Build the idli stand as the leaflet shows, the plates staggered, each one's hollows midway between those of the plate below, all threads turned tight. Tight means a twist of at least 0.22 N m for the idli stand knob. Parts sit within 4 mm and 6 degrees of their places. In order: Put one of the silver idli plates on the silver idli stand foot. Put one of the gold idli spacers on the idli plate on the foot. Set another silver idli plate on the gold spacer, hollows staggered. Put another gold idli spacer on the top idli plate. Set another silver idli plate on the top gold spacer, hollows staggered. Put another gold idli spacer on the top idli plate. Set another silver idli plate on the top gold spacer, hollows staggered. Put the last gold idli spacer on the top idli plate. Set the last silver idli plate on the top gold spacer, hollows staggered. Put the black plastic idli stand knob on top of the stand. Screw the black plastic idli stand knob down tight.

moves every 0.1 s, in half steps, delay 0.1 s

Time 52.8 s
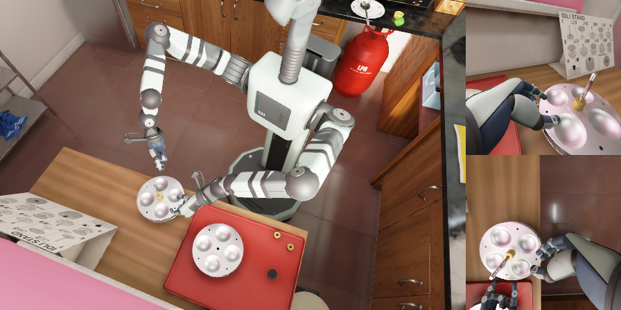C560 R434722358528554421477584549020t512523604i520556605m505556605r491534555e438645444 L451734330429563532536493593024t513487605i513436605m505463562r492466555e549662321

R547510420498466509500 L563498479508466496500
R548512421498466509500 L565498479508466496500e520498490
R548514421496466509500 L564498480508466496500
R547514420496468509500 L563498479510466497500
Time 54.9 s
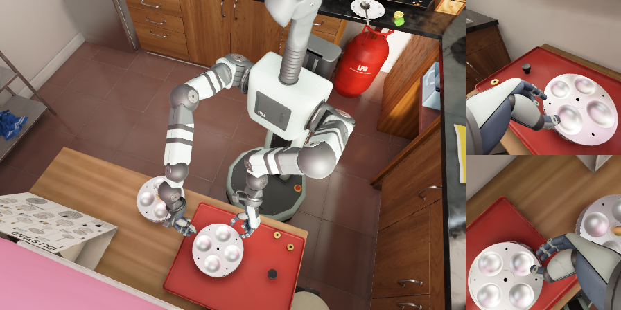C560 R463732306565562455436576511020t512523604i520556605m505556605r491534555e463656391 L504734309434571474439470573024t513487605i513436605m505463562r492466555e553642329

L500498503
R500498503 L498498503
R498500503
hold
L500498503
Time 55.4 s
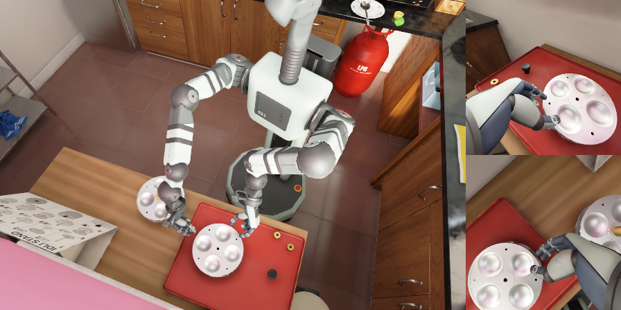C560 R463732306565562455436576511020t512523604i520556605m505556605r491534555e463657391 L504733309434571474439470573024t513487605i513436605m505463562r492466555e552642329

hold
hold
L496514502
L493530502
R500498503 L493534502
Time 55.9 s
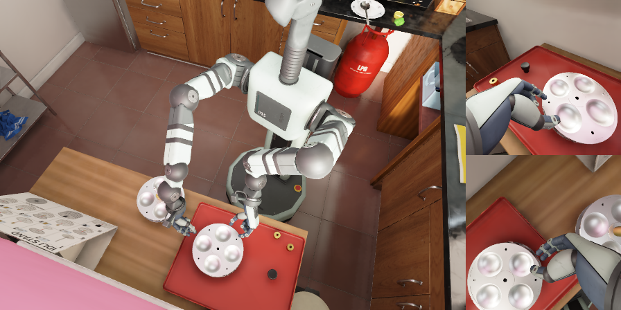C560 R463732306565562455435576511020t512523604i520556605m505556605r491534555e463657391 L503736309434571474439470573024t513487605i513436605m505463562r492466555e552643329

L494528501499500502500
L499520502
L500512503
L500512503i499499500
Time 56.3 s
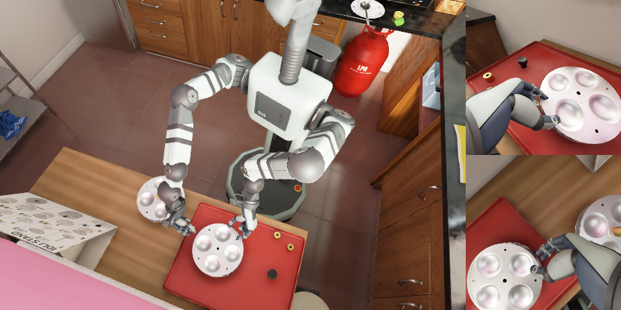C560 R463732306565562455435576511020t512523604i520556605m505556605r491534555e463656391 L502741309434570474439470573024t513487605i513436605m505463562r492466555e547648329

L499512502
L499508502
hold
hold
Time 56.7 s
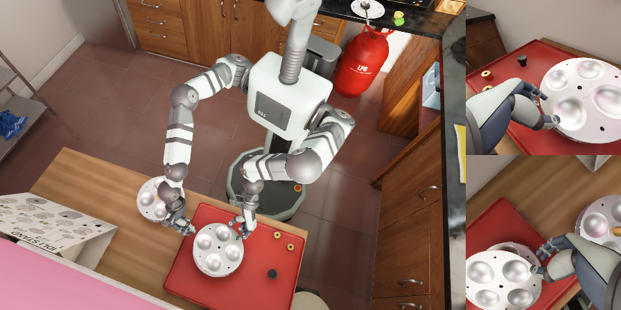C560 R463732306565562455436576511020t512523604i520556605m505556605r491534555e463657391 L502743309434570474439470573024t513487605i513436605m505463562r492466555e546649329

R505508496502496497500 Li500498500
R508518489502492494500 Li499498500
R512520487501494496500 Li499498500
R513516489500498497500
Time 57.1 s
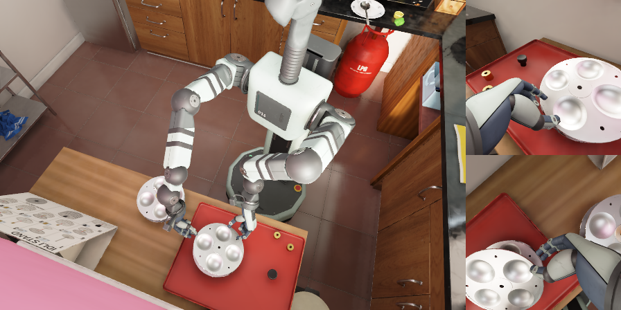C560 R464735304568560459437577509020t512523604i520556605m505556605r491534555e464661388 L502743309434570474439470573024t513487605i513436605m505463562r492466555e546649329

R516514492
R516512495500500500500t500501501i500498500m500498500
R515510493t500504501i500494500m500495500 Li500497501
R514510495t500499500
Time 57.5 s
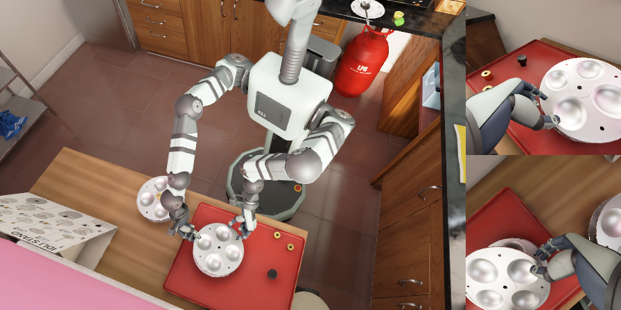C560 R467738302569560459438578509018t512524605i520554606m505554605r491534555e466664386 L502743309434570474439470573024t513487605i513436605m505463562r492466555e546649329

R510506497t500499500i500494500m500495500
Ri500494500m500495500
R500500503i500494500m500495500 L502502501i499496500
Ri500494500m500495500
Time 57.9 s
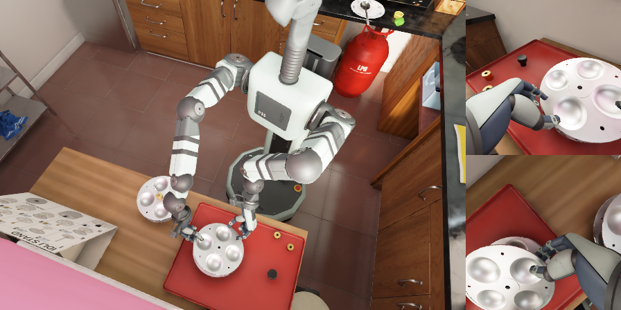C560 R468739301569560459438578509012t512523605i520547606m505548605r491534555e467665385 L502743309434570474439470574024t513487605i513436606m505463562r492466555e546649329

Ri500495500m500495500
Rt501505499i499497499m500498499
Rt501516496i498493497m500494497r500500499
Rt500505500i500499500m500498500r501500500 Li499496500
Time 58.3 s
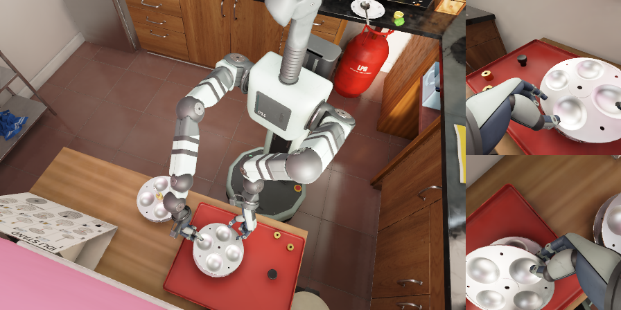C560 R469739301569560459438578509003t513526604i519541605m505543604r491534555e467665385 L502743309434570474439470574024t513487605i513436606m505463562r492466555e546649329

Rt500506498i500498499m500498499 Li498495499
Rt502516494i497491496m499495497r500500498
Rt504527487i495486493m499489493
Rt504528486i496485492m499490493
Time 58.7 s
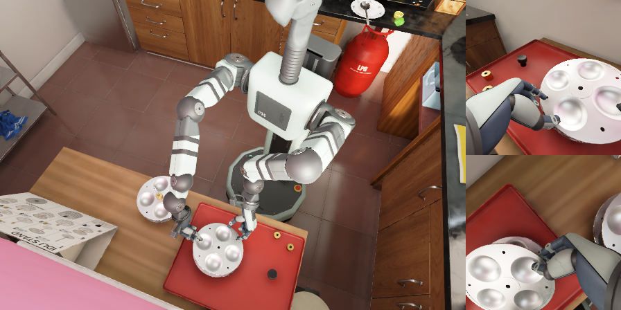C560 R469739301569560459438578509000t513529604i520540605m504540603r492534553e467665385 L502743309434570474439470574025t513487605i512435605m505463562r492466555e546649329

Rt504528486i496485492m499489494r500500498 L503498502
Rr500500498 L514484508i499497501
R500498503501500498500r500500498 L528468513i500498501
R500494503503500492500t502521491i497488494m499492495r500500498 L542452511499506502500i501501501
R499492504507500488500t502519492i497489495r500500498 L550448502497514500500i501504500
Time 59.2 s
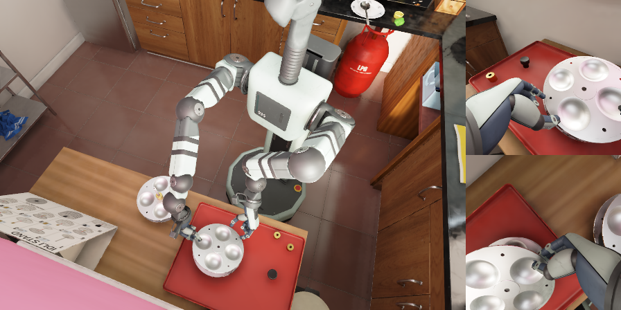C560 R468739301569560459439578510000t513530603i519540605m505540604r492534551e467665385 L506739311434570474440470574026t513487605i511431605m505463562r492466555e552643329

R498492506511502481500m499492495r500500498 L545468483496524502500
R496492505513504475500r500501498 L533490465495534504500
R491484513513504472500 L529502457494536505500
R484472525513506475500t503522491i497488494m500491495r500501498 L528502456494536505500
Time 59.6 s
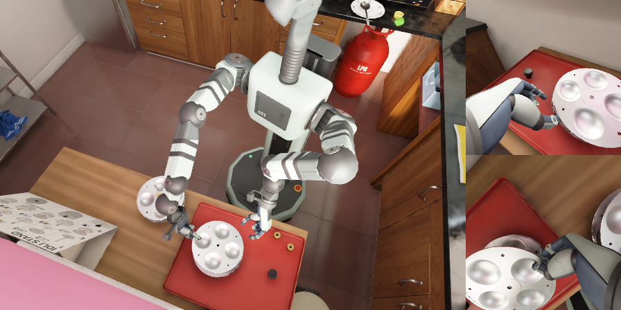C560 R468737302577551462452586518000t512529604i518540605m505540604r492534549e468672383 L514733305428568486456472585025t513487605i512435605m505463562r492466555e575643320

R474454545509510484500t504525488i497486493m499489493r500501499 L527500460492536504500
R467438562502512494500t504528486i496485492m499488492r500501499 L526496462492538504500
R463430574498514499500 L526496462492538504500
R460434578500514500500 L527498463491538506500
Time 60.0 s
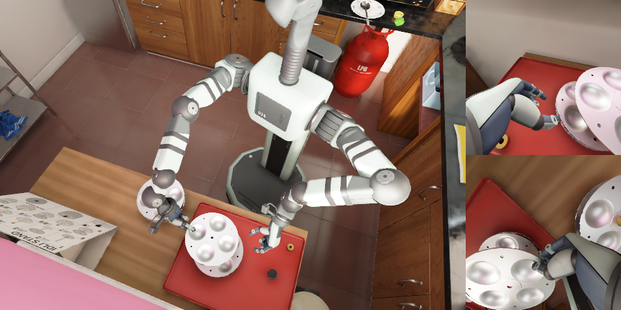C560 R462727312579546458462589526000t512530604i519539604m505540604r492536547e456659395 L520733296424566502481475595025t513487605i512435605m505463562r492466555e609656316

R456444577500514500500 L528500466491538506500
R453454580500516500500 L530502470494538505500
R451466583501516498500 L533502475492538504500
R450476588501514498500 L537502483491536506500
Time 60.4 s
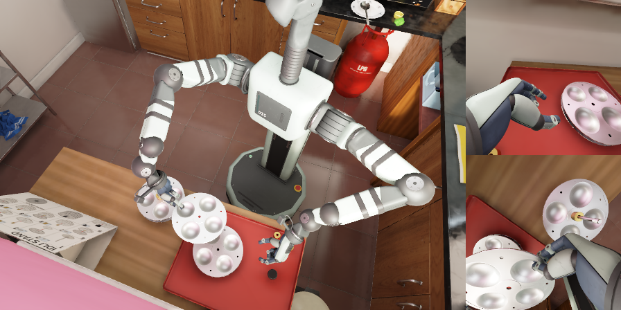C560 R452715328573546449465589530000t512530604i519539604m505540604r492536547e446648413 L526734288425563519508480598025t513487605i512435605m505463562r492466555e627668322

R454486583500514500500 L538504488491536506500
R461494570500512500500 L540506492492536504500
R468498553500508500500 L544508498492536504500
R478500536500504500500 L546508502492536504500
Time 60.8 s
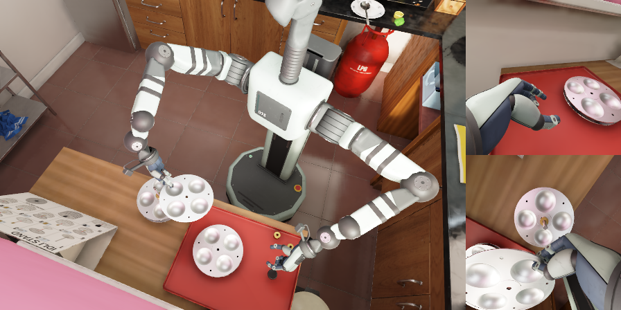C560 R443713345568546442469589533000t512530604i519539604m505540604r492536547e441645429 L535735286430562535535487593025t513487605i512435605m505463562r492466555e635676327

R491500518500502500500 L549508504492536504500
L548508506494536505500
R500496503 L547510507495536504500
L547508507492536504500
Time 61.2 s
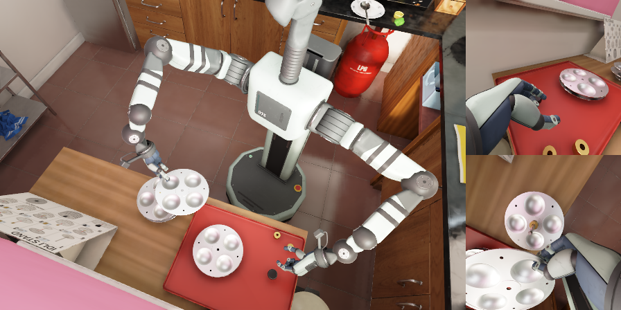C560 R441713348567546441469589534000t512530604i519539604m505540604r492536547e440645431 L546737287439562549559493581025t513487605i512435605m505463562r492466555e638679329

L546504509492534504500
L543504509495532504500
L532504507495526504500
L524502505496518502500
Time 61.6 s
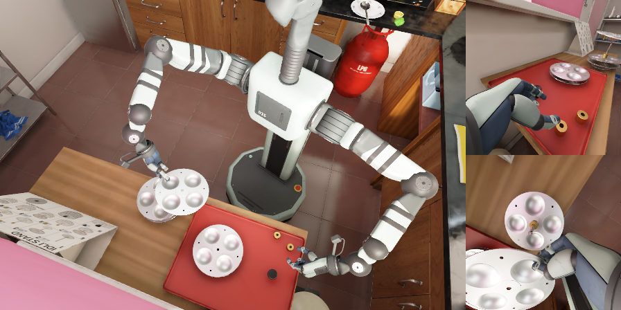C560 R441713348567546441469589534000t512530604i519539604m505540604r492536547e440645431 L555739288450563559575499566025t513487605i512435605m505463562r492466555e637678328

L512500504
hold
R500500503498500499500
hold
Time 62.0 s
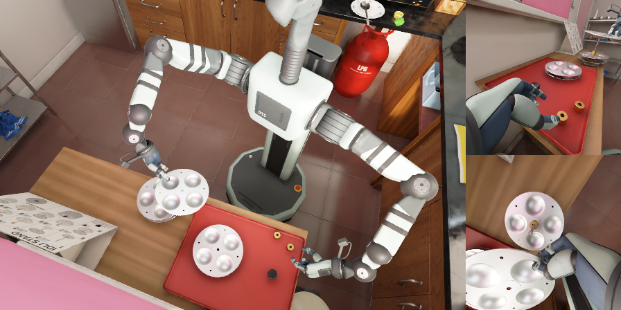C560 R441713348567546441469589534000t512530604i519539604m505540604r492536547e440645431 L558740288454564561580501560025t513487605i512435605m505463562r492466555e635676327

hold
hold
R480498507504500498500 L499516512
R456498512508500496500t505528486i496487493m498487491 L496534522
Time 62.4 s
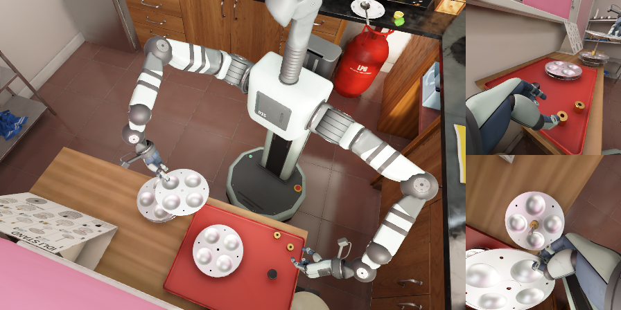C560 R441713348567545441469589534000t512530604i519539604m505540604r492536547e440645430 L558740288454564561580501560025t513487605i512435605m505463562r492466555e635676326

R431500516510500493500 L491544528
R414502519514502491500 L486542529500500497500
R410504521514502491500 L484532528
R417506521513500492500 L486520522
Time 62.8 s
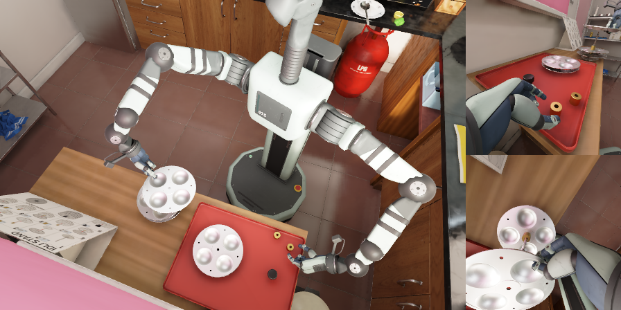C560 R427713351569547444474587541000t512529604i519539604m505540604r492536547e442647423 L556749293455564562580500560025t513487605i512435605m505463562r492466555e633677325

R447516515509500494500 L492510514
R476524509
R492518507
L502496504
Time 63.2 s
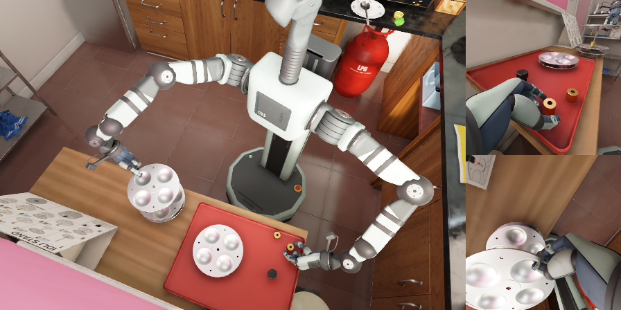C560 R415717354571548448477585547000t512529604i519539604m505540604r492536547e443655413 L554752295455564562580499560025t513487605i512435605m505463562r492466555e632678324

R500498503500500500500
hold
hold
hold
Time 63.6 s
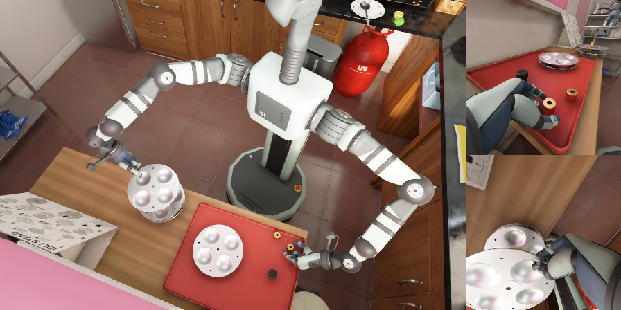C560 R415717354571548448477585547000t512529604i519539604m505540604r492536547e443655413 L554752296455564562580499560025t513487605i512435605m505463562r492466555e633678324

R503502502498500499500 L502496504499500502500t500498500i500502500
R505504504 L502494504t500495500i500505500
R502506504 Li500505500
R500506503 Lt500495500i500505500
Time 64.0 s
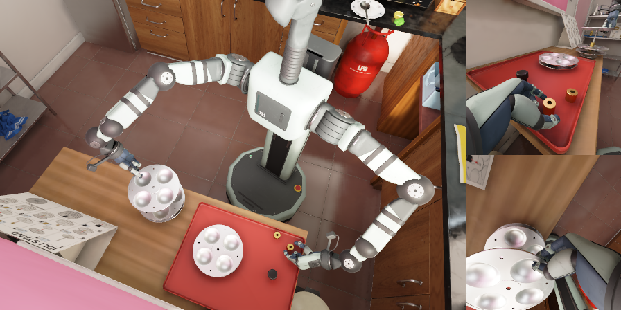C560 R415718354571547448477585547000t512529604i519539604m505540604r492536547e442656413 L554751296454564561580500560021t513484605i512438605m505463562r492466555e633678325

R500508503 Lt500495500i500505500
R502508504498500499500 Lt500495500i500505500
R502508504 Lt500495500i500505500
R500508503 Lt500495500i500506500
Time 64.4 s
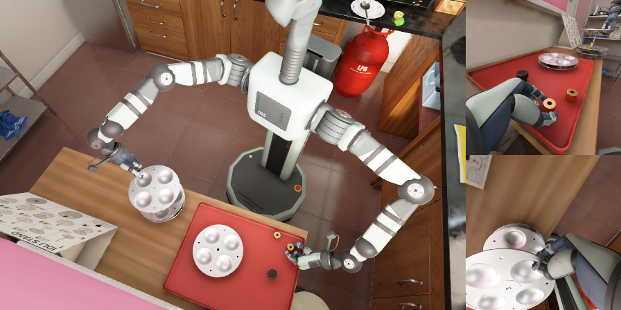C560 R415720354571547448478586547000t512530604i519539604m505540604r492536547e442656413 L554752296454564561580500560013t513479605i513442605m505463562r492466555e633678325

Lt500495500i500502500
Lt500495498i501506498
Lt501490497i502511497m500500498r500500498
R502500504t506528486 Lt501486495i502515495m500500497
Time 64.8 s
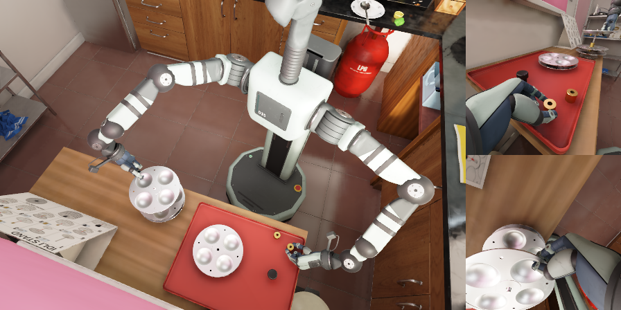C560 R415721354571547448478586547000t512530604i519539604m505540604r492536547e442657413 L554751296454564561580500560010t513477605i513444606m505463562r492466555e633678325

Lr500500497
Lt501486496i502515496m500500497
R500500503 L500494503r500500498
R500514503 L498474503m500500497r500500498
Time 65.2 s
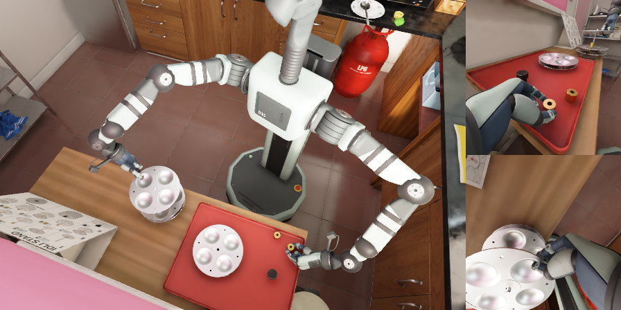C560 R415721354571547448478586547000t513529604i519539604m505540604r492536547e442657413 L554752296454564561580500560008t513476604i513446605m505463558r492466552e633678325

R502532504 L490454507
R502546504 L461448519t502486496i502514495m500500497r500500498
R502554504500500500500 L431450529e490484490
R500548503 L412458535m500500498r500500498
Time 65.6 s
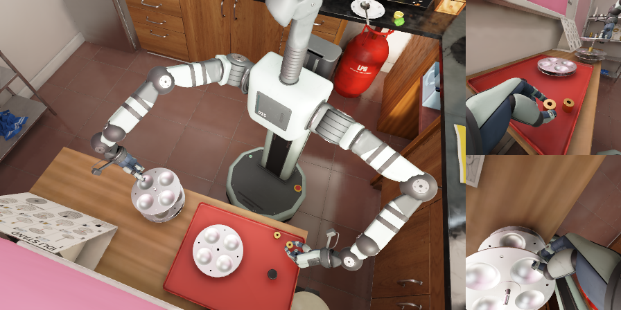C560 R415729354571547448478586547000t513530604i520539605m505540603r492536547e440662413 L548743298454564561580500560008t512476604i513446606m505463555r492466550e634676326

R500536503t504521492i496490495m498490493 L406466537
R500524503500500500500t501507498i499496499m499496498 L401468536m500499498r500499498
R500514503t500499500i500501500m500501500 L400468538500498500500
L402468539
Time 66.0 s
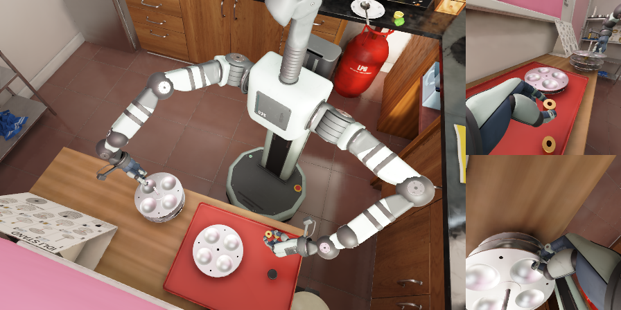C560 R415737354571547448478585547000t513529604i521539604m505540604r492536547e440666412 L527736306454564561580500560009t512476604i513446605m505463553r492465548e623669319

Ri499501500m500501500 L403468538
Rt500500499i499501500m500501500 L403470538r500499499
Rt500498500i500503500m500503500 L401470536500498500500
Rt500495500i501510501m500510501r500499502 L401468536
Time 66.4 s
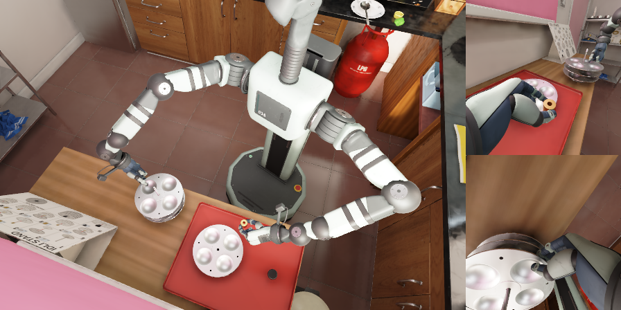C560 R415737354571547448478585547002t513527604i520541605m505542604r492536547e440666412 L505729314454564561580500560009t512476604i513446605m505462553r492464547e606663313

R499498504i500511500m500512501r500499504 L401468536
R491492513t500498500m500512501r500499504 L403470538e409486492
R479486519t500501501i499504500m500509501r500499505 L401470536497498500500e410488498
R471476523t500503501m500504501r500499504 L401470536
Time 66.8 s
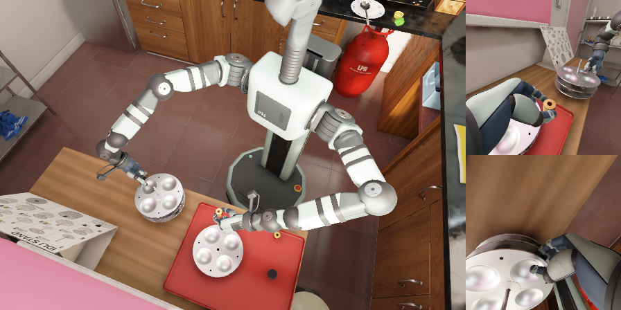C560 R413736355571547448478585547017t513523604i520551605m505554604r492535551e439666413 L483723322454564561580500561009t512476604i513446605m505462553r492464547e586659312

R468468526t500499501i500504501m500502501r500499504 L401468536500498500500
R471450526t500499500m500499500 L403468538
R475436521i500503500m500499500 L403468538500498500500
R483442517 L404468536
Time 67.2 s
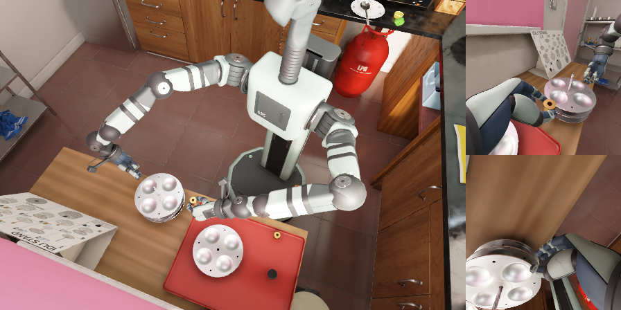C560 R407730360571547448478585547019t513524605i520554606m505557605r492533555e439665413 L464717329453564561579499561009t512476604i513446605m505462553r492464547e571656314

R491458513 L405470534499498502500
R495478506 L406470533
L412474532500498500500
L434486526
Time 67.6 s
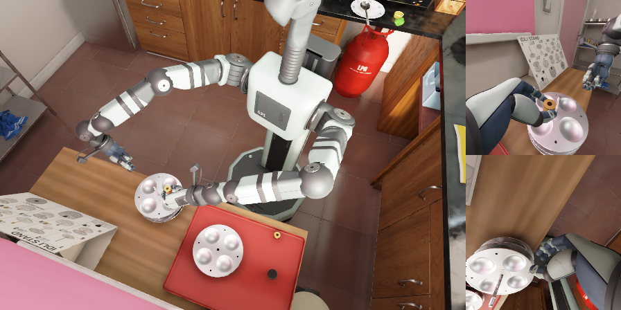C560 R403721362571547448478585547020t513523605i520556605m505556605r492533555e440662414 L442711337453564561579500562009t512476604i513446605m505462553r492464547e552655322

L460500518
L485502507499498502500
L499500502
hold
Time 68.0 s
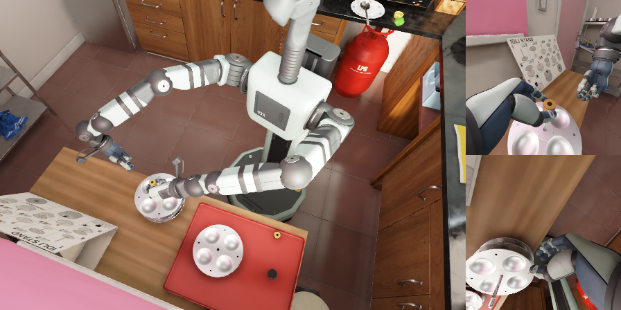C560 R403721362571547448478585547020t513523605i520556605m505556605r492533555e440662414 L431710342452564560578500563009t512476604i513446605m505462553r492464547e543657328

R506498502
hold
hold
hold
hold
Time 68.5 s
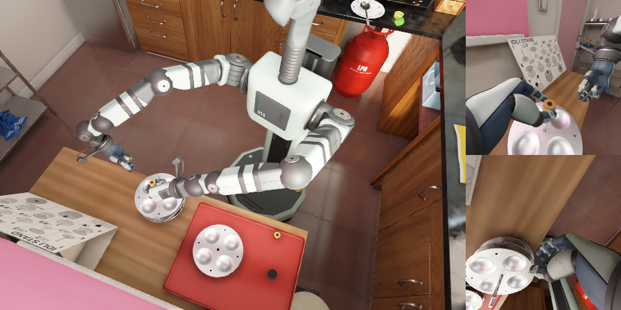C560 R403721362571547448478585547020t513523605i520556605m505556605r492533555e440662414 L431710342452564560578500563009t512476604i513446605m505462553r492464547e543657328

R506498502 L506498499
R509496502 L507498498t503486496
hold
hold
hold
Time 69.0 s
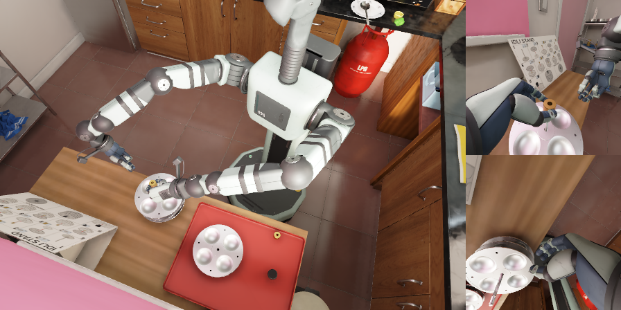C560 R404720362571547448478585547020t513523605i520556605m505556605r492533555e440661414 L432710341452564560578500563009t513476604i513446605m505462553r492464547e543657327

hold
L503500500
L502504497
L502506497
L501506498
